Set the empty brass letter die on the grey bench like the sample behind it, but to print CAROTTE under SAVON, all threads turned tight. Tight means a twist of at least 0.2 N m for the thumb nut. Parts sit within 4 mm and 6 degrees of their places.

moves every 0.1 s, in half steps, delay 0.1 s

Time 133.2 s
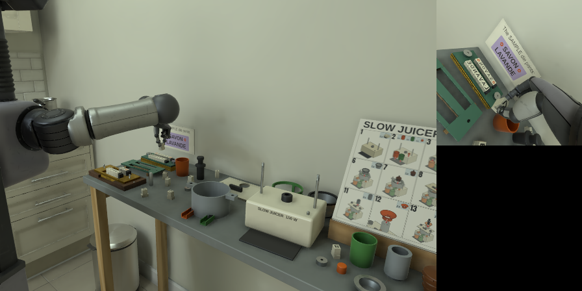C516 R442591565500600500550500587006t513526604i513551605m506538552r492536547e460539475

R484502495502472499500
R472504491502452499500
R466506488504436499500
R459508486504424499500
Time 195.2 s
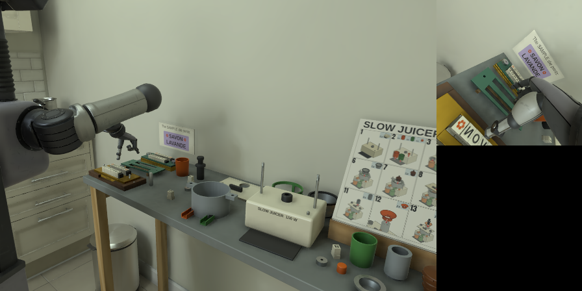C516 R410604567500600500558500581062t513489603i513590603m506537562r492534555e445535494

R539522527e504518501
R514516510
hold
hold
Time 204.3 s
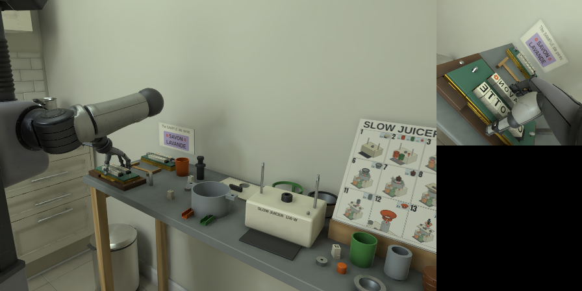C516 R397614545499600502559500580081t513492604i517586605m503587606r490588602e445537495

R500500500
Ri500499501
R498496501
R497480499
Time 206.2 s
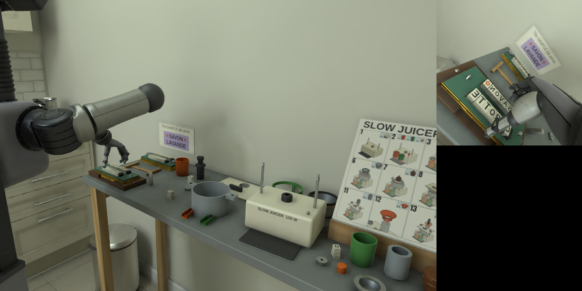C516 R397606545499600502559500580063t513490603i514588604m504543583r491546590e446533493

hold
Rm500499496r501499493
Rr500500496
Rr500501496
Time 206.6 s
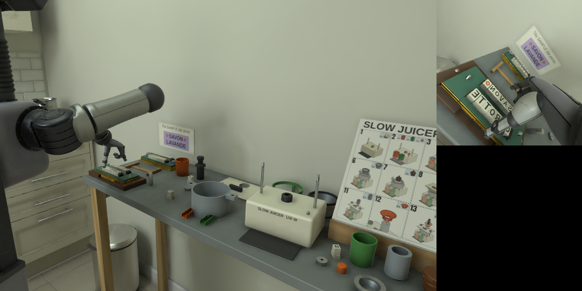C516 R397606545499600502559500580060t513489603i513589604m505536563r492533559e446533493

hold
hold
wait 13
R502498499500498500500t500502501i499498501
R513498496500488500500t500514501i499487501
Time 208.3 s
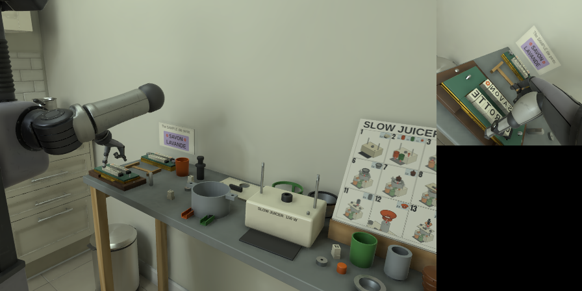C516 R397606545498600502559500581060t513490603i513588604m505536563r491534555e446533492

R532496489500472500500t500516501i500489501
R557494481500452500500t500511500i500488500
R576492475499432498500i500490500
R591490469499420498500t500502498i500495500
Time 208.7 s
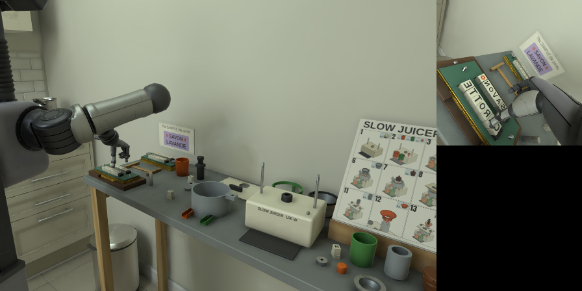C516 R406605543498600501537500593037t513505606i513572605m505536563r491534555e456533480

R595490468499414498500t500502498i500495500
R590492472500418500500t500498500
R582494475500424500500t501506500i501490499m500500498r500500499
R575496479502430499500t500505500i500499500m500500499r501500500
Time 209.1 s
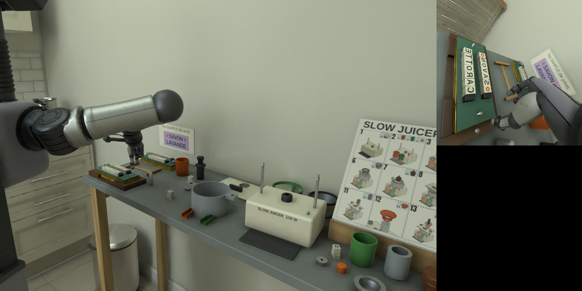C516 R423604537498600499488501599033t513506605i513566605m505536562r491534555e465535456

R573496480502432499500t500504500r500500501
R573498480501434497500t500502500m500500501r500500501
R575498479501430497500t500501500
R580500475499424498500
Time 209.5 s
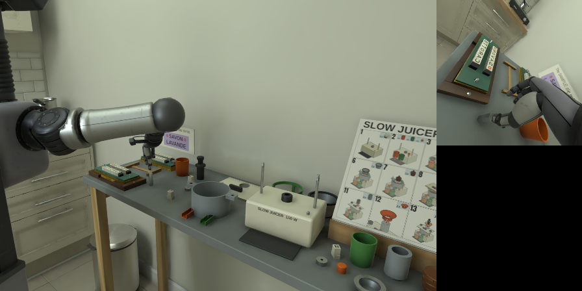C516 R436604533499600499450500587029t513510605i513567605m505536562r492534556e467539446

R588500473500418500500
R594504471500412500500
R596508472503408501500
R596514472502408499500
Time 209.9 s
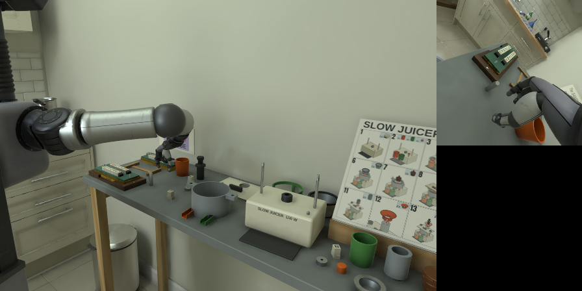C516 R453605528500600499414501551029t513511605i513567605m505536562r492534556e467542449

R596516472502410499500
R592518471502414499500
R578520476502426499500
R553528482500448500500
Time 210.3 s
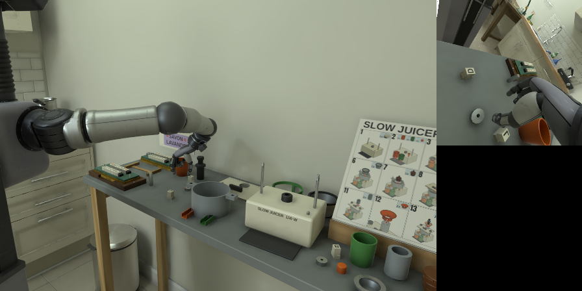C516 R470608524499600500400499502029t513511605i513567605m505536563r492534556e465543462

R528528490499472498500
R511520494499488498500
hold
hold
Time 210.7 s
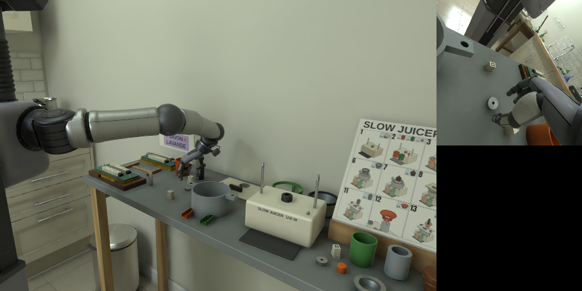C516 R474612522499600500401499489029t513511605i513567605m505536563r492534556e464545467

hold
R498498501
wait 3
R496510495t500501500i500499500
R495522491t500506500i500495500m500500499r500500499
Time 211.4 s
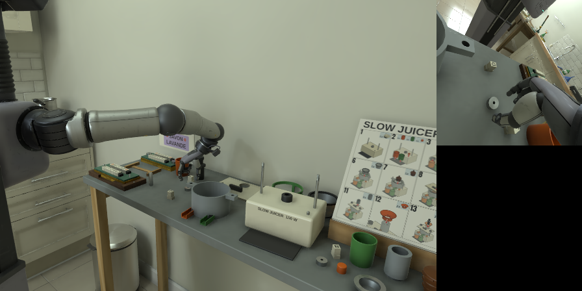C516 R474613522500600500401500489028t513511605i513567605m505536563r492534556e464545467

R494532489t500503500i500497500m500501500r500500499
R494532489t500504500i500497500m500500499
R496530493t500501500i499500500m500500501r500500501
R497524497i500501500r500500501
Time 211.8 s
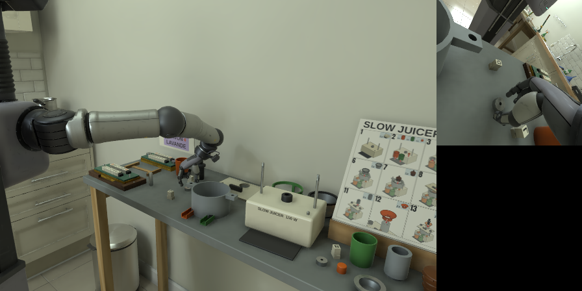C516 R473618521500600500401500489023t513515605i512564605m505537562r492534555e464547466

R497516499i500501500
hold
Ri500499500
Rt499504500i500496500
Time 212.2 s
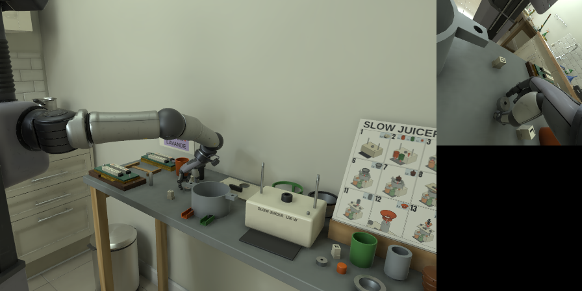C516 R473621521500600500401500489023t513515605i513564605m505536563r492534556e464548467

Rt499505500i500495500
Rt500505500i500495500
Rt500505500i500495500
Rt500504500i500495500
Rt500505500i500494500
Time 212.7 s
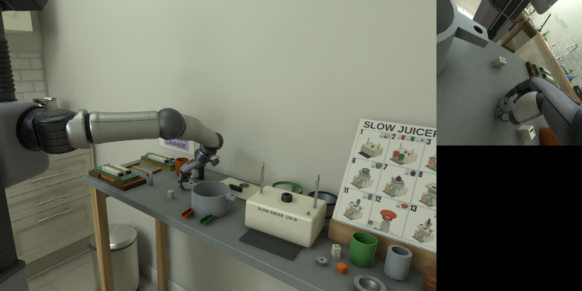C516 R473621521500600500401500489014t513521605i513559606m505536563r492534556e464548467

Rt500502499i500497499
Rt501506498i501493498m500500498r500500499
Rt501511497i502490497m500500497r500500497
Rt501512497i502489497
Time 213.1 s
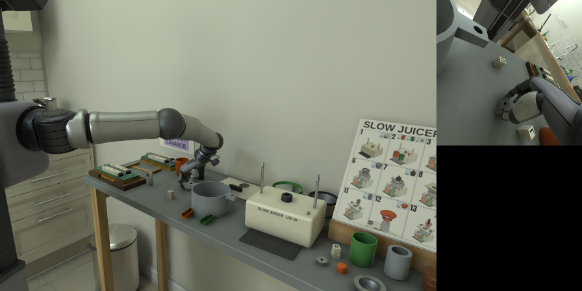C516 R473621521500600500401500489012t513522604i513557605m505537562r492534555e464548467

Ri501489497m500500497
Rm500500497r500500498
Rr500500498
Rm500500497r500500498
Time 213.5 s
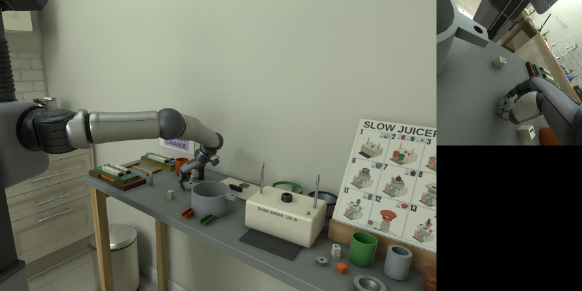C516 R473621521500600500401500489011t513523604i513556605m505537558r492534552e464548467

Rt500507498i501493498r500500498
Rt500504499i501496499m500500497r500500498
Rm500501499r500501498
Rr500501499
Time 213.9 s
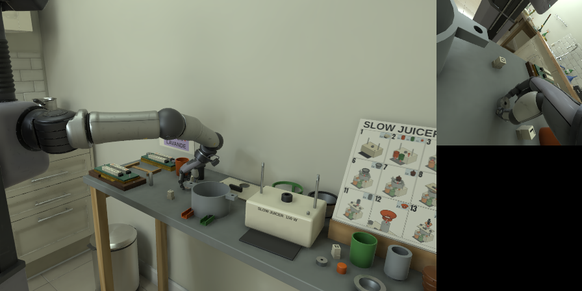C516 R473621521500600500401500489012t513522604i513557605m505537555r492534549e464548467

Rm500500501r500501500
hold
R498494501
R498478501
R494456500500496500500
R470434504500480500500
